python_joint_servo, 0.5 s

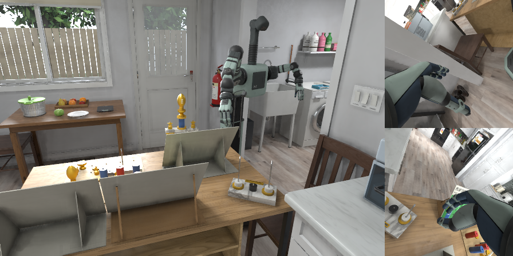R joints 140 30 -45 76 -11 -13 20, 492 -659 1120, 19 3 -98, 53 -84 7, 20, tips 12 23 105, 20 56 105, 5 55 105, -8 34 56. L joints 99 133 99 136 72 -27 -118, 215 400 1049, 1 1 -100, -77 64 0, 81, tips 13 10 103, 18 -89 104, 3 -90 105, -11 -90 102. Torso joints 815. Base. Camera 1288 -1478 1507, -75 57 -34, 60 80 1
right.servo_j([2.446, 0.531, -0.778, 1.323, -0.200, -0.230, 0.357])
right.gripper.move(0.020)
right.move_thumb(0.012, 0.023, 0.105)
right.move_index(0.020, 0.056, 0.105)
right.move_middle(0.005, 0.055, 0.105)
right.move_ring(-0.008, 0.034, 0.056)
left.servo_j([1.721, 2.314, 1.728, 2.372, 1.261, -0.469, -2.060])
left.gripper.move(0.081)
left.move_thumb(0.013, 0.010, 0.103)
left.move_index(0.018, -0.089, 0.104)
left.move_middle(0.003, -0.090, 0.105)
left.move_ring(-0.011, -0.090, 0.102)
torso.move(0.815)
base.move(0.000, 0.000, 0.000)

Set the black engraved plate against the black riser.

right.servo_j([2.431, 0.531, -0.767, 1.308, -0.194, -0.236, 0.364])
right.move_thumb(0.013, 0.023, 0.105)
right.move_ring(-0.008, 0.034, 0.055)
left.servo_j([1.720, 2.297, 1.720, 2.363, 1.257, -0.460, -2.053])
base.move(-0.113, -0.019, -0.023)
